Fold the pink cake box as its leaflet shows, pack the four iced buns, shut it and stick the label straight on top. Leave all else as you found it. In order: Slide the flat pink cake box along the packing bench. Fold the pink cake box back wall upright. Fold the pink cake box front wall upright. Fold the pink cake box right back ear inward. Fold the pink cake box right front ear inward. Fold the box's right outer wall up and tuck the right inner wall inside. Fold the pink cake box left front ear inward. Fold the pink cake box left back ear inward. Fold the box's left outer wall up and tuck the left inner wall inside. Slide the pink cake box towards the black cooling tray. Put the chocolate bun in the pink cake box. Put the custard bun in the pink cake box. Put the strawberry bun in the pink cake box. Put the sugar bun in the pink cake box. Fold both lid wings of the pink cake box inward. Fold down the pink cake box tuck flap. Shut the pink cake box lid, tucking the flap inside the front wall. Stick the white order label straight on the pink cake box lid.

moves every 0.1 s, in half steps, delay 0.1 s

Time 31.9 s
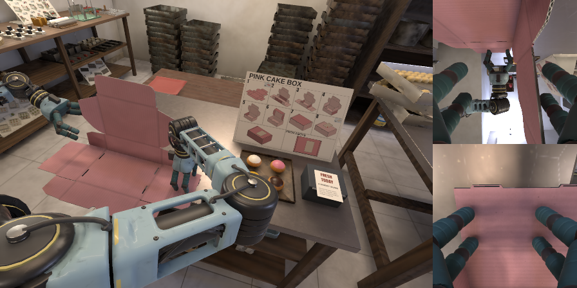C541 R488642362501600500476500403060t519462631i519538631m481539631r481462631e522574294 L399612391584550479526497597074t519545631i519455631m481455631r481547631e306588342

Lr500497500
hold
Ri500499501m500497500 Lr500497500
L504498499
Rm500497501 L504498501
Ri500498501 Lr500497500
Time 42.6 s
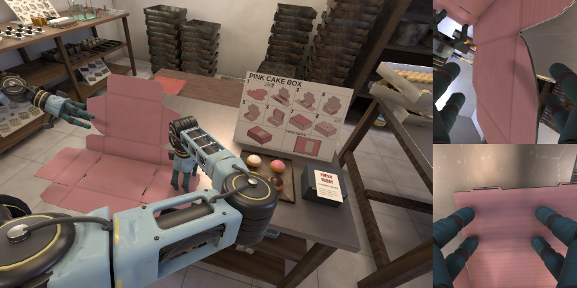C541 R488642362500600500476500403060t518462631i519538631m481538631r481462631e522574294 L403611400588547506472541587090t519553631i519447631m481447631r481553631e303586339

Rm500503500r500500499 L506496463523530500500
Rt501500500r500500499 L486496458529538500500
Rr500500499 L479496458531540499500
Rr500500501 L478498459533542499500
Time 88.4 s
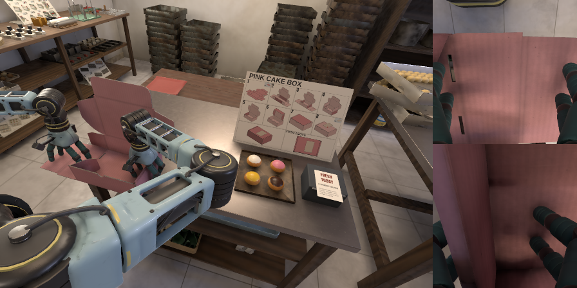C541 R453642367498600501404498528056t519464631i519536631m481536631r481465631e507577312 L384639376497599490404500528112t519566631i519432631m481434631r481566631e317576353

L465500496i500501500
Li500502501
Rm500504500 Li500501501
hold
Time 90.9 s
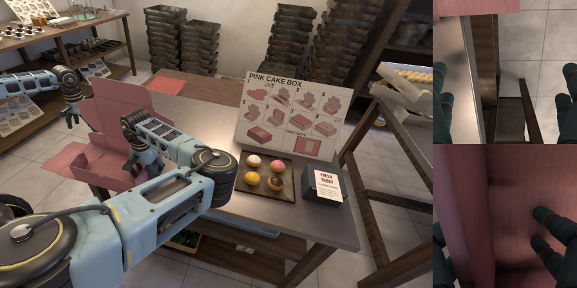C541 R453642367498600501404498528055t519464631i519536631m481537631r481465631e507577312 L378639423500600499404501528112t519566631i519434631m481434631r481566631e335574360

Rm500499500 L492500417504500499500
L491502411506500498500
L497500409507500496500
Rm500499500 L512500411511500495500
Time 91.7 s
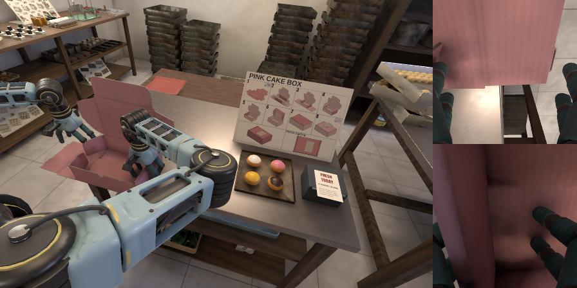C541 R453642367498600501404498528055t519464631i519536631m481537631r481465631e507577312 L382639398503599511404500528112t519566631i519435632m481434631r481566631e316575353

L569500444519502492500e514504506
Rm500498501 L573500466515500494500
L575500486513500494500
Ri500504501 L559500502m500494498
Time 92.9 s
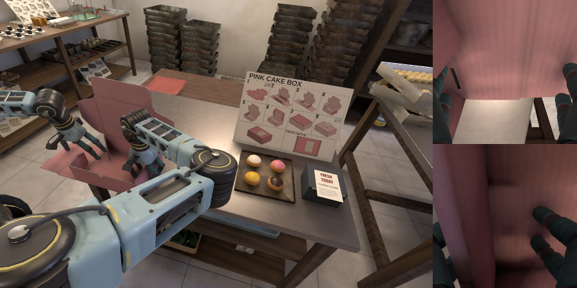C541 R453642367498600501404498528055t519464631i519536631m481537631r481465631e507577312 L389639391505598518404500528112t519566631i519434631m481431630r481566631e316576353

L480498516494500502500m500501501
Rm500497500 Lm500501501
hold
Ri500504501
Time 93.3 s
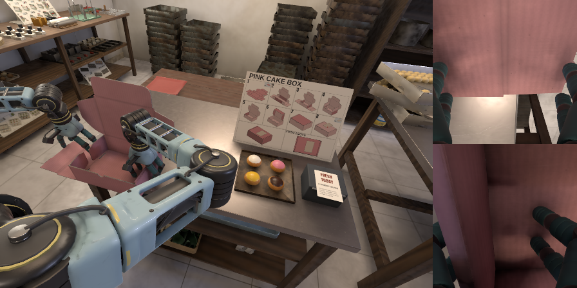C541 R453642367498600501404498528055t519464631i519536631m481537631r481465631e507577312 L385639395504599514404500528112t519566631i519434631m481433631r481566631e315575353

Lm500501500
hold
Rm500496500 L494498495498500499500t500494500i500506500m500506500r500494500
Ri500505501 L463492481490500495500t500488500i500512500m500512500r500488500
L427484463482498489500t500488500m500512500r500489500
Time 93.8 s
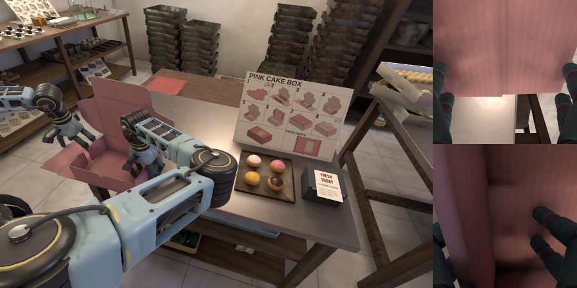C541 R453642367498600501404498528055t519464631i519536631m481537631r481465631e507577312 L385639395504599513404500528112t519564631i519435631m481435631r481565631e315575353

L398478449476496482500t500489500i500510500m500511500r500489500
L383476440471496479500t500489500i500510500m500511500r500489500
L378486438471496473500t500489500i500510500m500512500r500489500
Ri500505500 L374498441474494468500t500489500i500510500m500511500r500490500
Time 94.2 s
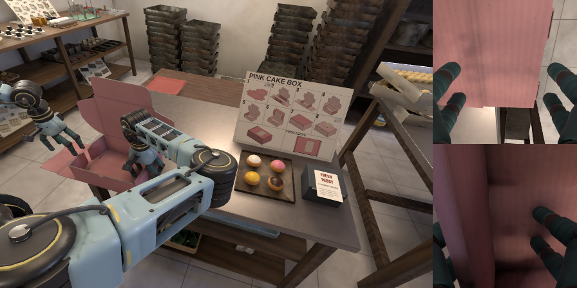C541 R453642367498600501404498528055t519464631i519536631m481536631r481465631e507577312 L370636387513599501404512526080t519547631i519451632m481451631r481549632e299572341

L373512443477492463500t500496500i500510500m500511500r500490500
L376522445479490458500t500496500i500509500m500505500r500496500
Rm500496500 L384530446481488458500t500496500i500504500m500504500r500496500
Ri500506501 L398538451484488459500t500500499i500499500m500501500r500500499
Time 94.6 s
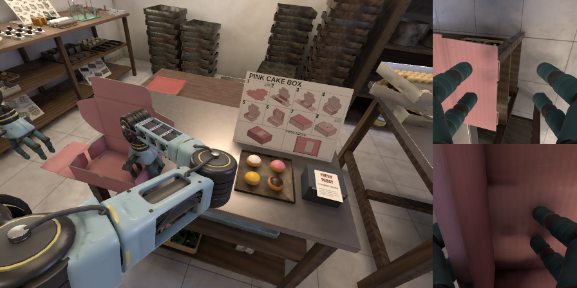C541 R453642367498600501404498528055t519464631i519535631m481536631r481465631e507577312 L354637379530595491407531521063t519540631i519460632m481462631r481540632e288567328

L427552465487492470500t500494499i500508499m500510499r500490499
L459568481492494481500t500499500i500502500m500501500r500497500
L493578490t500493500i500509499m500509499r500491499
L519576492t500501501i500499500m500497500r500502500
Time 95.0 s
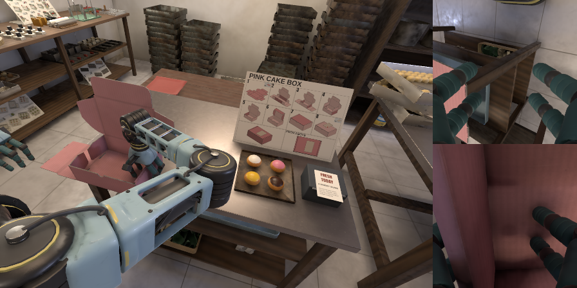C541 R453642367498600501404498528055t519464631i519535631m481536631r481465631e507577312 L341646373548587486414549513054t519535631i519465631m481467631r481534631e284565320

L544550487t500502500
L561514482
Ri500507501 L560470485502502501500
L550434487502504501500
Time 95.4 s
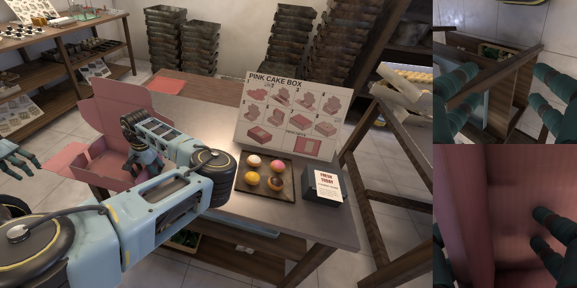C541 R453642367498600501404498528055t519464631i519535631m481536631r481465631e507577312 L345654371548586486414550512054t519536631i519465631m481465631r481535631e285568322

L538412493506510498500
L536402496510516497500
L543400498513524496500m500491501
Ri500508501 L551400498517532495500m500488501
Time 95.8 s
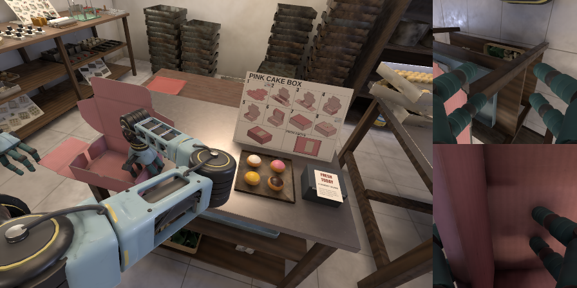C541 R453642367498600501404498528054t519464631i519535631m481535631r481465631e507577312 L351643370548587486415550517055t519536631i519465631m481472630r481536631e284565320

Rm500497501 L562406497517536495500m500487501
Ri500509501 L568412497517536495500m500487501
L575422501513528496500m500489501
L581432508e525510551
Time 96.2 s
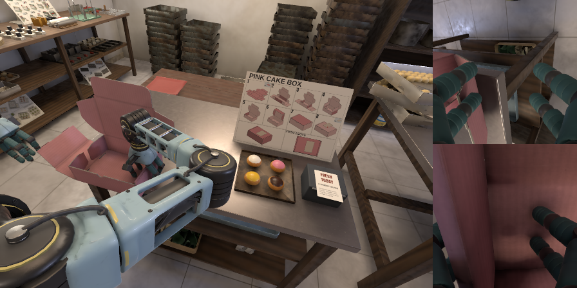C541 R453642367498600501404498528055t519464631i519536631m481536631r481465631e507577312 L360628370548587486420550535055t519536631i519465631m481464631r481536631e285564321

L587444514e532512559
Rm500496500 L590454517m500497500
L594466516m500499500
L596474514
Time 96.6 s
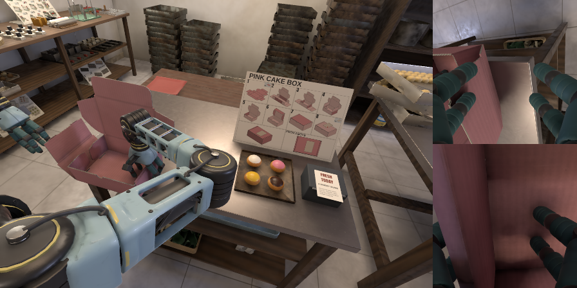C541 R453642367498600501404498528056t519464631i519536631m481536631r481465631e507577312 L372619372548587486424549542055t519536631i519465631m481459632r481536631e289566329

L597482505502496506500m500495500
Ri500506500 L594490495502492514500
Rm500499500 L585496486501486525500
Ri500505500m500499500 L575504478501482533500m500498500
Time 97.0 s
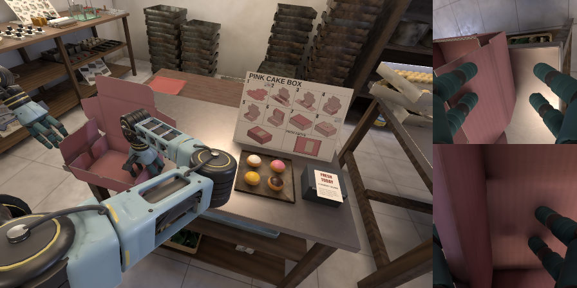C541 R453642367498600501404498528058t519464631i519539631m481534631r481464631e507577312 L388615373545589487421546541056t519536631i519465631m481461631r481536631e299568342

Ri500504500m500499500 L566512475503476539500m500499500
Ri500503500m500500501 L561522474504474541500m500500499
L553534476508478541500e588496558
Ri500502500 L546546480510486541500m500499500
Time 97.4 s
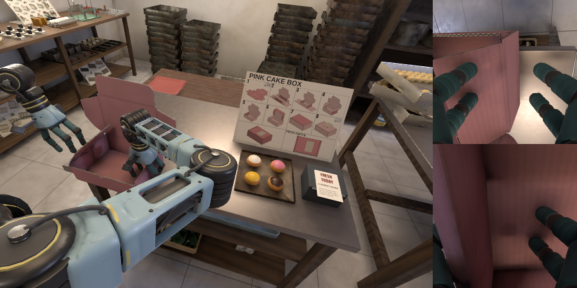C541 R453642367498600501404498528058t519464631i519539631m481534631r481464631e507577312 L396617370530595491411531532056t519536631i519464631m481462631r481536631e308569350

Rm500501500 L534556488511494538500m500499501
L522560491509498533500i500498500m500501501
Ri500501501 L511548495507500523500m500502500
Ri500500501m500501501 Li500497500m500502500
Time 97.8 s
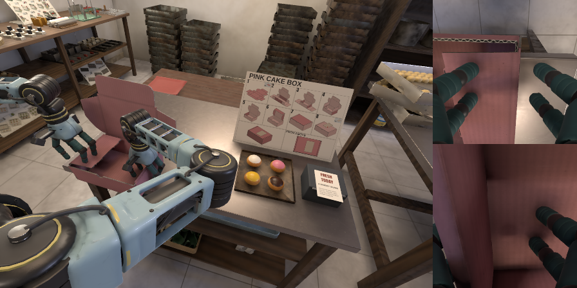C541 R453642367498600501404498528059t519464631i519539631m481535631r481464631e507577312 L402626368509600497404509528055t519536631i519466631m481462631r481536631e323569357

R499510496i500499501m500501501
Ri500498501 Li500498500
Rm500502501 Lm500501500
Ri500498501 L500502500
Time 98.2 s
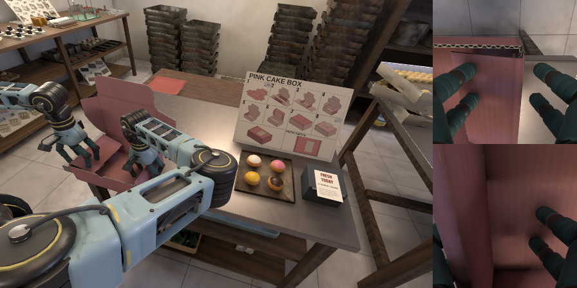C541 R453642367498600501404498528058t519464631i519539631m481535631r481464631e507577312 L403628368505600499404505528056t519536631i519464631m481463631r481536631e324570358

Ri500498501m500503501 L502502499t500495500i500504500m500505500r500495500
Ri500497501 L508504498502500506500i500505500
Rm500504501 L512508497503500510500t500495500m500505500r500495500
Ri500496500 L510518497503500510500t500495500i500505500m500505500r500495500
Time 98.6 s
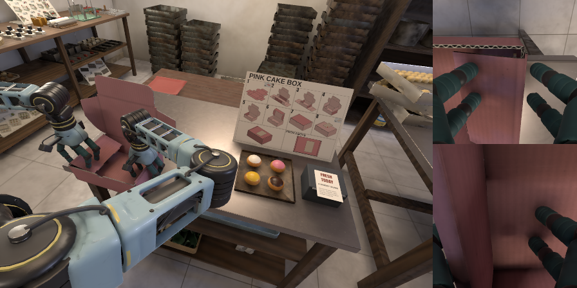C541 R453642367498600501404498529058t519464631i519538631m481534631r481464631e507577312 L403628368504600499404504528050t519532631i519466631m481466631r481532631e325570358

L506526498502500508500t500495500i500505500m500505500r500495500
Rm500505501 L499532498t500498500i500504500m500505500r500495500
Ri500495500 L496536499t500501500i500504500m500505500r500501500
L494536502t500494499i500507499m500507499r500491498
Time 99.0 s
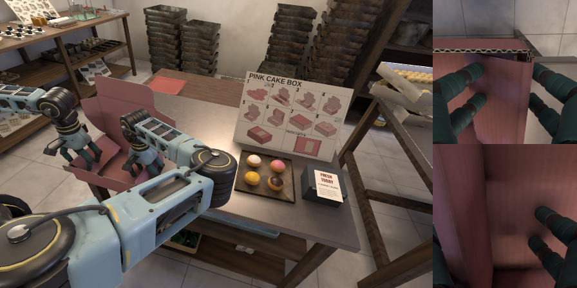C541 R453642367498600501404498529057t519464631i519538631m481534631r481464631e507577312 L404632368500600500404500528041t519530631i519472631m481473631r481530631e328571359

Ri500495500m500506500 L492534502m500505499
Rm500507500 L490528503i500504499r500491498
Ri500494500 L490524503t500495499i500503500m500503500r500492499
L492518502t500496499i500504499m500504499r500493498
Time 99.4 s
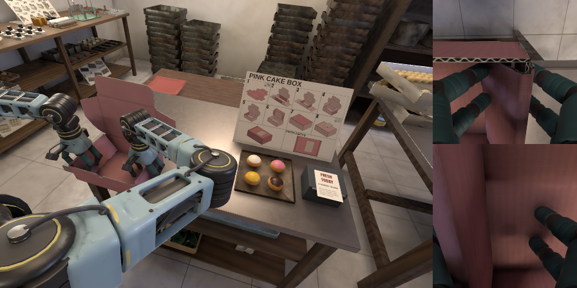C541 R453642367498600501404498529057t519464631i519538631m481536631r481464631e507577312 L403636368500600500404500528032t519525630i519477630m481477630r481524630e328573359

Ri500494500m500505501 L492512500t500492499i500509499m500509499r500489498
L492506500t500492499i500510498m500510498r500489498
Ri500493500 L492502500t500492498i500510497m500511497r500488497
L494498500t500492498i500511497m500511497r500487497
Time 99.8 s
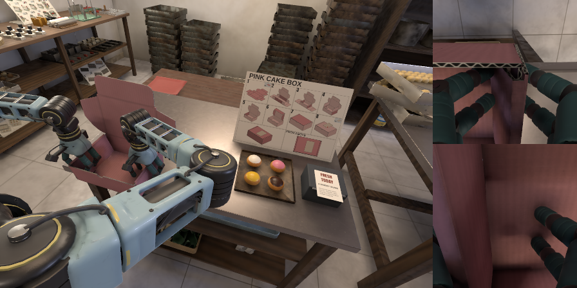C541 R453642367498600501404498529057t519464631i519537631m481537631r481464631e507577312 L401638368500600500404500528020t519519630i519482629m481483629r481519629e327573358

Rm500503501 L494496500t500492498i500512496m500512496r500487496
L494496502t500492498i500513496m500513496r500486496
Ri500492500 L494494502i500515495m500515495r500486495
Lt500492497i500516494m500516494r500485495
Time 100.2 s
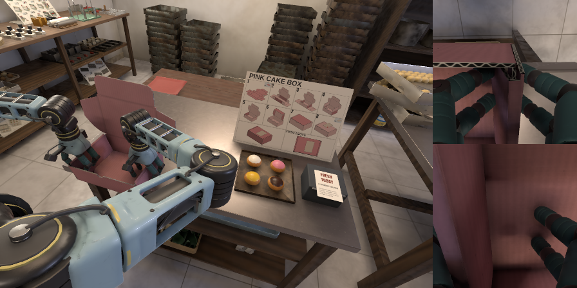C541 R453642367498600501404498529057t519464631i519537631m481538631r481464631e507577312 L401638369500600500404500528016t519516629i519484629m481484629r481516629e326573358

Rm500502500 L496492501t500492497i500516493m500516493r500485494
L496492499t500492497i500515493m500515493r500485494
Ri500492500 L496492499t500492497i500514493m500515493r500485493
Rm500502501 Lt500489496i500515493m500515493r500481491
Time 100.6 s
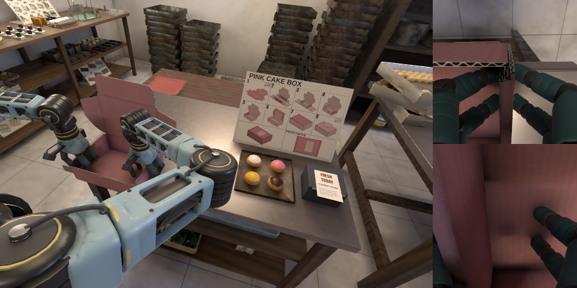C541 R453642367498600501404498529056t519464631i519536631m481537631r481464631e507577312 L400637369500600500404500528005t519512628i519490627m481491627r481511628e325573358

Lt500489496i500516493m500516493r500480491
Rm500501501 Lt500489496i500518492m500518492r500480490
Lt500489495i500519490m500520490r500479489
Lt500488494i500521489m500521489r500478488
Lt500487494i500522488m500522488r500477487
Lt500486493i500522487m500523487r500476486
L498502501t500488494i500521488m500521488r500478487
Ri500492500 L496508501t500492496i500515492m500515492r500483491
Rm500500501 L496510501t500495498i500511495m500511495r500488494
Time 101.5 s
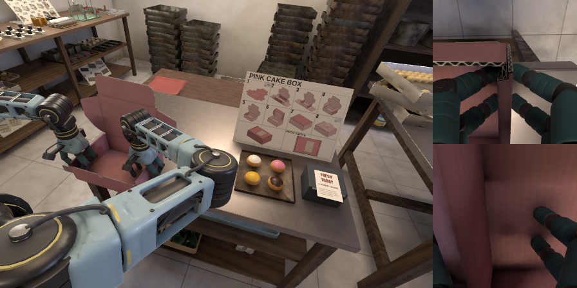C541 R453642367498600501404497528056t519464631i519536631m481537631r481464631e507577312 L400637369500600500404500528003t519510628i519491628m481491628r481510629e325573357

L498510499t500497499i500508497m500508497r500491496
L498510499t500498500i500505498m500506498r500493497
Rm500499500 L498514499t500499500i500504499m500504499r500495498
Lt500499500i500503499m500503499r500496498
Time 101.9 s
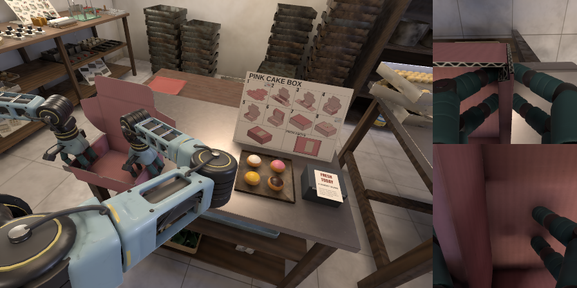C541 R453642367498600501404498529055t519464631i519535631m481537632r481464631e507577312 L400638369500600500404500528005t519511629i519490628m481490629r481511629e325573357

Ri500494500 Li500502499m500502499r500497499
Lt499500500i500502499
Rm500499500 Lr500498499
Ri500495500 Lt500501500m500502499r500498500
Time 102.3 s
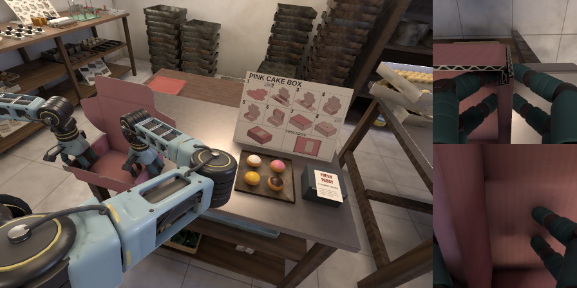C541 R453642367498600501404498529055t519464631i519535631m481537631r481464631e507577312 L399639369500600500404500528006t519511629i519489629m481489629r481511629e325574357

Li500502500r500499500
Rm500498500 L500500500
Ri500496500 Lr500498499
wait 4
Ri500497501m500497500
hold
hold
Li500501499m500501500r500499499
Ri500497501 Lt500504501i500497501m500497501r500503501
Ri500498501 Lt500507502i500493502m500493502r500507502
Rm500496500 Lt500507502i500492502m500492502r500508502
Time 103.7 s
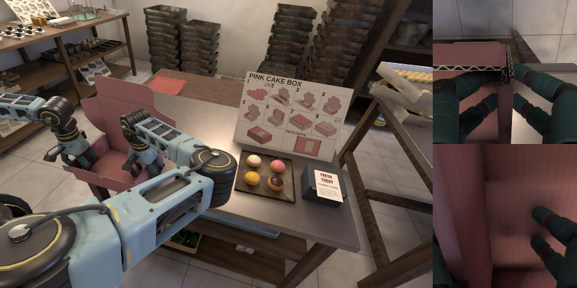C541 R453642367498600501404498528055t519464631i519535631m481537631r481464631e507577312 L399639369500600500404500528009t518513629i519488629m481488629r481512629e325574357

hold
hold
Ri500499501 L501482498
L503458497
